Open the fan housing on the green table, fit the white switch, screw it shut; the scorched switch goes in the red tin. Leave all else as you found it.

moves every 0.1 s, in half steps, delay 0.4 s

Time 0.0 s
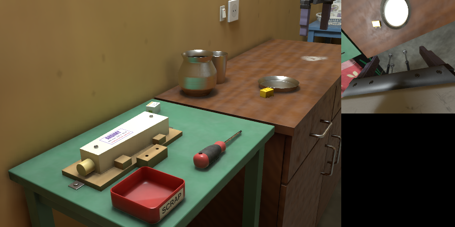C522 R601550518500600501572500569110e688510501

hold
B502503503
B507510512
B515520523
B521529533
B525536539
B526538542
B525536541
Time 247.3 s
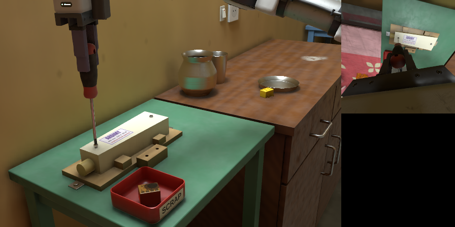C522 R461543414498600501539500592031e537512454

R494514500498622498500
R496514502498620498500
R496514502498620498500
R498514504496622498500
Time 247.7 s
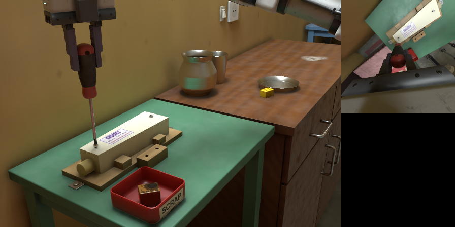C522 R460543413499600501595501532031e538510453

R498514504496622498500
R500514504498622498500
R500514504498620498500
R500514504498620498500
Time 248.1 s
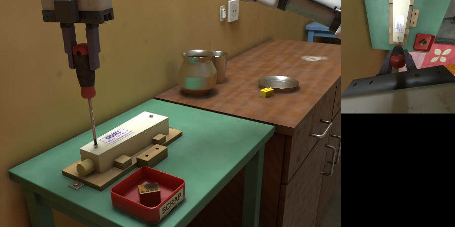C522 R460543414499600501588501452031e538507452

R502514504498622498500
R502514502498622498500
R504514502498622498500
R504514500498620498500
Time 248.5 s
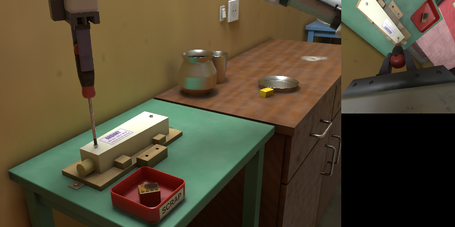C522 R459543415499600500523501403031e540505452

R504514500498620498500e506492502
R504514500498622498500e500508506
R504514498498622498500e500508506
R504514498498622498500e498508506
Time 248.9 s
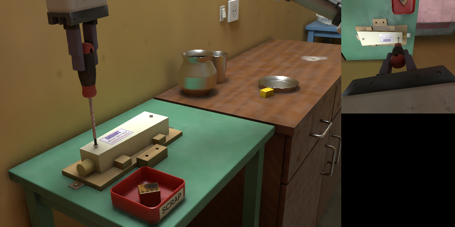C522 R460543416499600500442499418031e541501452

R504514496498620498500e498508506
R504514496498620498500
R502514496498614496500
R502514498498576496500
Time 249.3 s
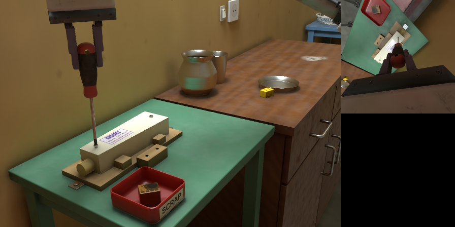C522 R461543415499600500402499478031e542501453

hold
hold
hold
R498502500
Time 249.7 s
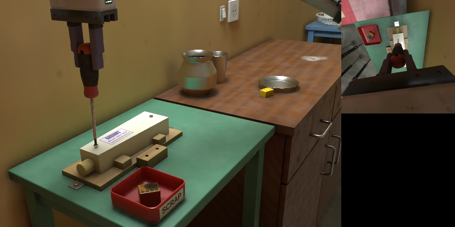C522 R461543415498600500422499563031e543499452

R498492500498492496500
R498490500500452498500
R498492502500408500500
R496498504500382500500
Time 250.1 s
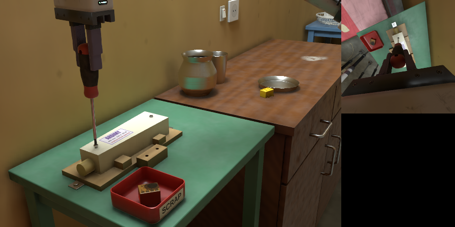C522 R462543415498600500426499567031e543499452

R496500504500378500500
R496500502500376500500
R496500502500376500500
R494500500500376500500
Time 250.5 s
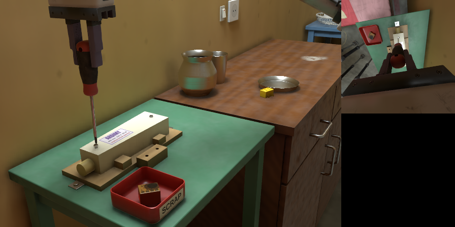C522 R461542415500600500405500531031e541501452

R494500498500376500500
R496498496500376500500
R496498498500376500500
R496500498498376500500
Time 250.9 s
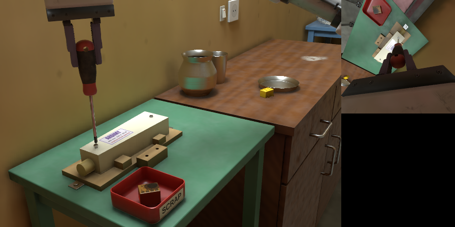C522 R460542416500600500415500448031e539505452

R496500496498376500500
R498500494500376500500
R500500494500376500500
R502500494500376500500
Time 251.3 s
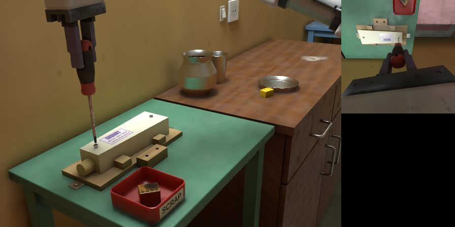C522 R459541415500600500474500403031e538507452

R502500496498376500500
R502500496500376500500
R504500496500376500500
R504500496500374500500
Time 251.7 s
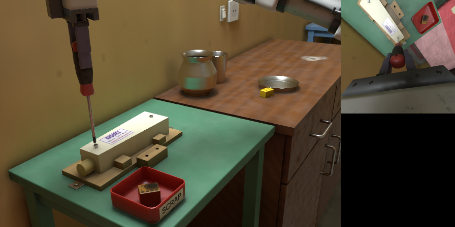C522 R459542414500600500565500424031e537510451

R504500500500376500500
R504502500500376500500e502500504
R506504500500384500500e506494506
R504502500500424500500
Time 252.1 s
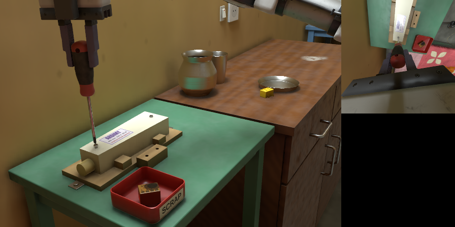C522 R460542413500600500600500501031e536512452

R502500500500468500500
hold
R500500500
hold
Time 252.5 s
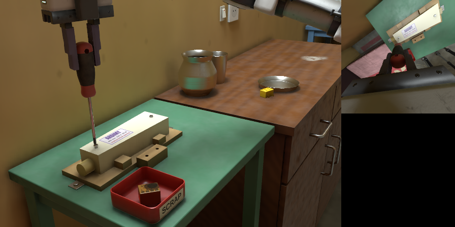C522 R461542413500600500567500574031e537512453

R500500502
hold
R500508502
R500514502500508500500
R498512500500548500500
R496510500498592498500
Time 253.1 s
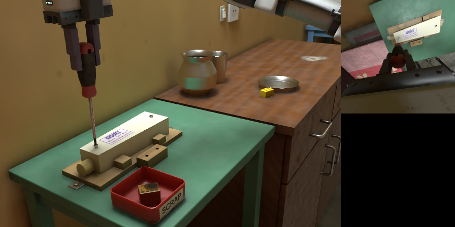C522 R461542413500600500562500578031e537512453

R494510500498618498500
R494510500500624500500
R496510500500626500500
R496510502500626500500
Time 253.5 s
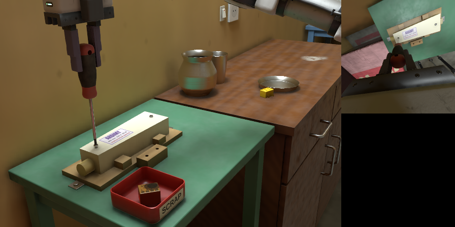C522 R461543414499600500571501570031e537512453

R496510504498626500500
R496510504498626500500
R498510504498626500500
R498510504500626500500
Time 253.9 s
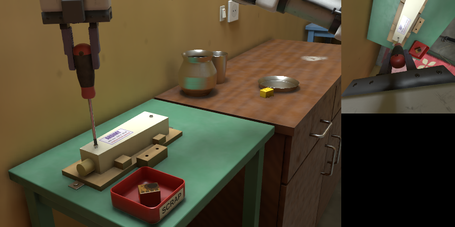C522 R460543414499600501600501494031e537509452

R500510504500626500500
R500510504500626500500
R502510504500626500500
R502510504500626500500
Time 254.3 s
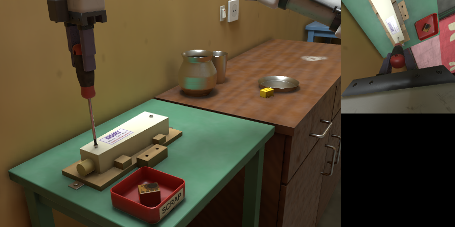C522 R459543415499600500551500414031e539506452

R504510502500626500500
R504510500500626500500
R504512500500624500500e504496504
R504512500500624498500e502502504
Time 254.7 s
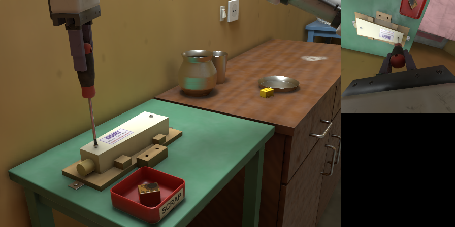C522 R459543415500600500467500406031e540503452

R504512498498626498500e502500504
R504510498498626498500e500506506
R502510496500626498500e500506504
R502512494500618498500
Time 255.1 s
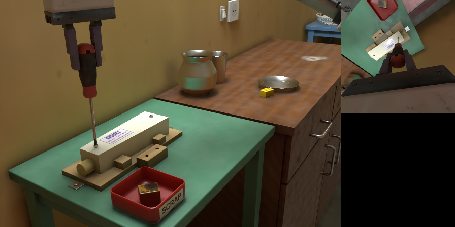C522 R460543416499600500411499454031e541501452

R502512496500578498500
hold
R500510500498506498500
hold
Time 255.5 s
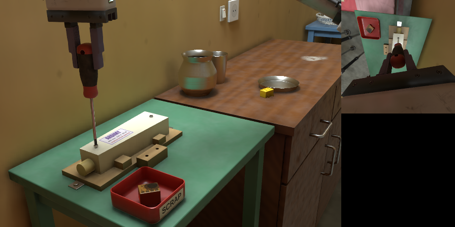C522 R461543415499600500412499548031e542500452

hold
R500500500
R500490500498492498500
R500488500498452498500
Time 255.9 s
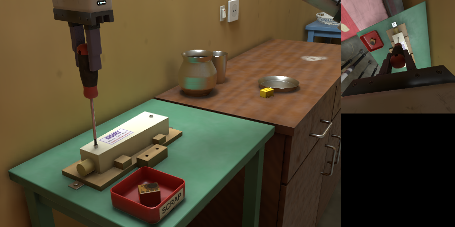C522 R461543415499600500426499567031e542499452

R498492502500408500500
R496500504500382500500
R496500504500378500500
R496500502500376502500
R496498502500376502500
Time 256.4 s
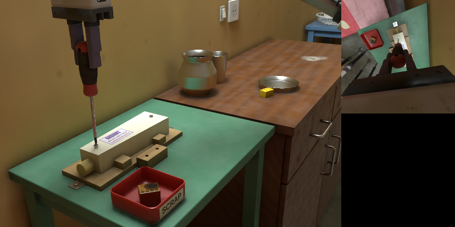C522 R461541415500600499413500550031e541501452

R496500500500376500500
R494500500500376500500
R494500498500376500500
R496500498500376500500
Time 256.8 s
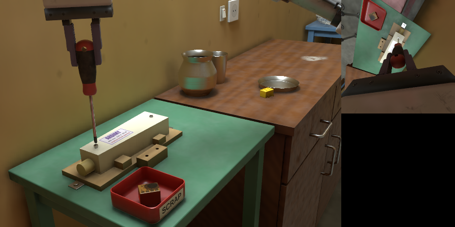C522 R460542415499600500406499467031e540504453

R496500496500376500500
R498500496500376500500
R500498494500376500500
R500500496500376500500
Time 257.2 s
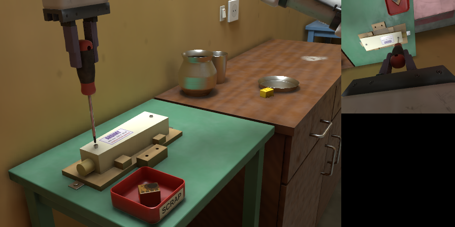C522 R459542416500600500454500411031e539506452

R500500494500376500500
R502500496500376500500
R502500496500376500500
R504500496498376500500
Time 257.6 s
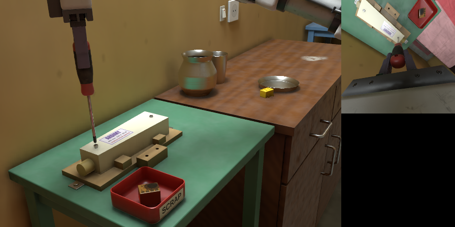C522 R459542415500600500538500407031e537509452

R504500496500376500500
R504500498500376500500
R506500500500374500500e504496504
R506506502500382498500
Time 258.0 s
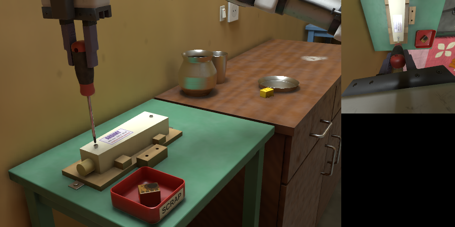C522 R459542414499600500598501479031e536511452

R504510502500424500500
R500514500500478500500
R498512500500542500500
R496508498500592498500
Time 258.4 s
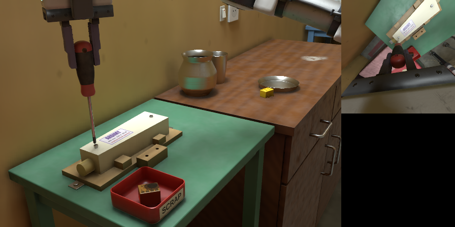C522 R460542413499600500585501553031e537512453

R494508498500620498500
R494508500498626500500
R496508502498626500500
R496508502498626500500
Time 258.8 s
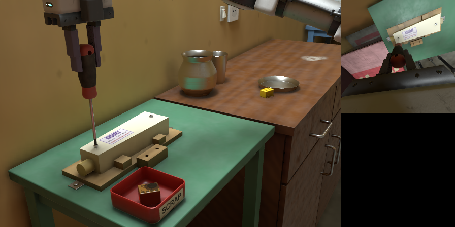C522 R461543414499600500571500570031e537512453

R496508502500626500500
R496510504500628500500
R498510504498628500500
R498508506498626500500
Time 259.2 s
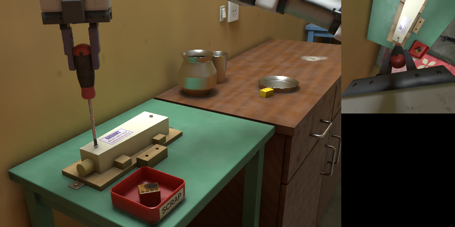C522 R460543414499600500600501494031e537510452

R500510504500626500500
R500510504500626500500
R502510504500626500500
R502510504498626500500
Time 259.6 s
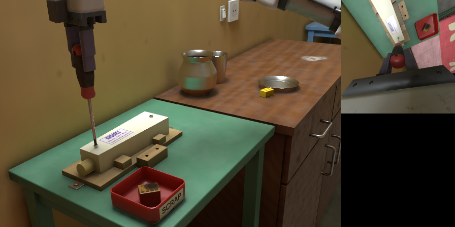C522 R459543414500600500560500420031e538508452

R504510502500628500500e506492504
R504510500500628498500
R504510500500626498500
R504510500500626498500
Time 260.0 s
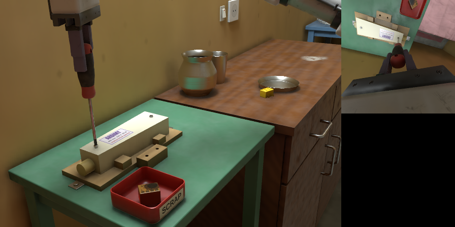C522 R459543415500600500478500402031e539505452

R504510498500626500500e506492502
R504510496500628500500
R504510496498628498500
R502510496498618498500
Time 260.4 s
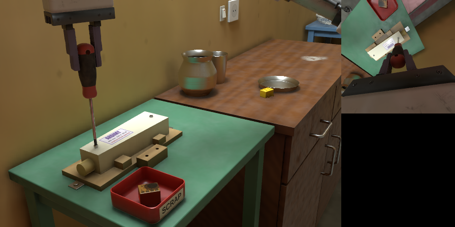C522 R460543416499600500407500464031e541501452

R502510496498578498500
R500510498500534498500
hold
hold
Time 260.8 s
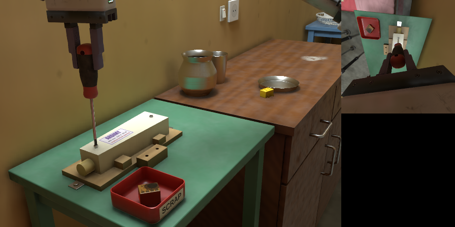C522 R461543415499600500412499548031e543498452

R500500500
R500492500498494498500
R500490502498452498500
R500492504500408500500
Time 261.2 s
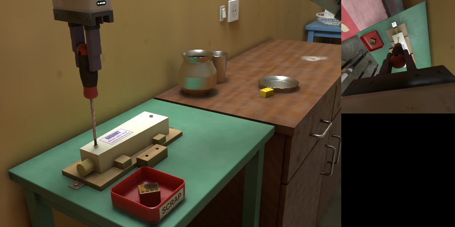C522 R461543415499600501426499567031e543497451

R496498504500382502500
R496500504500376500500
R496500502500376500500
R494498500500376500500
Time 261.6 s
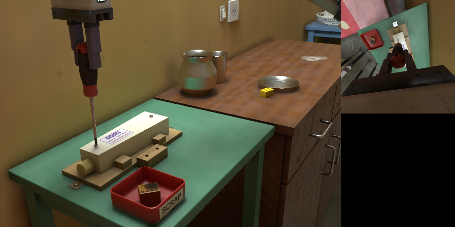C522 R461542415500600500414500550031e542498451

R494500500500376500500
R494500500500376500500
R496500498500376500500
R496500496500376500500
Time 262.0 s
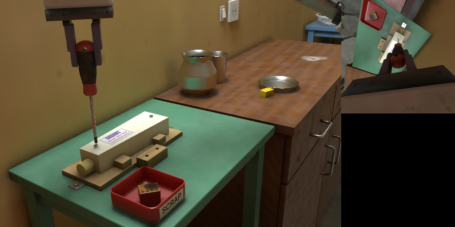C522 R460542416500600500402500478031e541502452

R498500496500376500500
R498500496498376500500
R498500496498376500500
R498500496500376500500
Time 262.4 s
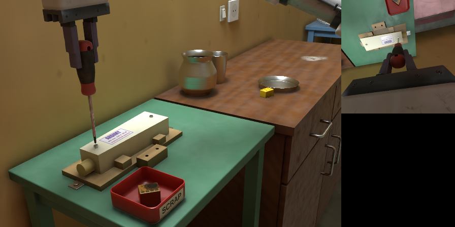C522 R459542415500600500464500407031e539506452

R500498494500376500500
R502500494500376500500
R504500496500376500500
R504500496500374500500
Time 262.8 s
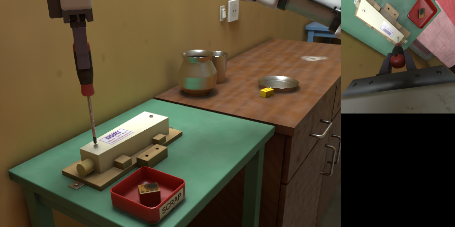C522 R459542415500600500538500407031e538508452

R504498498500376500500
R506500498500376500500
R506502500500376500500
R504506502500384498500
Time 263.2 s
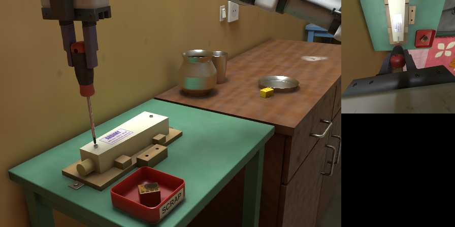C522 R459542414500600500598500479031e537511452

R502510500500424498500
R502516500500476500500e504498506
R500512500500542500500e510484505
R496510500498592500500
